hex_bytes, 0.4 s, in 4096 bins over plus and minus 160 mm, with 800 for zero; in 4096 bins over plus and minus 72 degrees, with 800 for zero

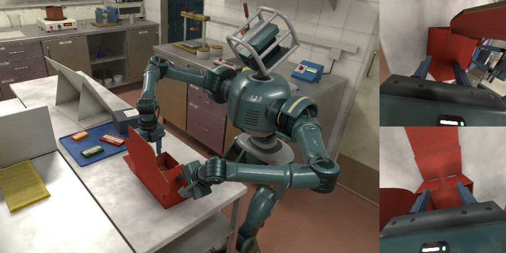R -133 670 937, 3 100 -5, 80 0 60, 66. L -2 675 765, -45 74 51, -40 -67 62, 54. Base. Camera 751, 2 50 87, 100 -3 0

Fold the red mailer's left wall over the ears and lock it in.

80080080080080080063B82A86F89F9868BF88280E800800800
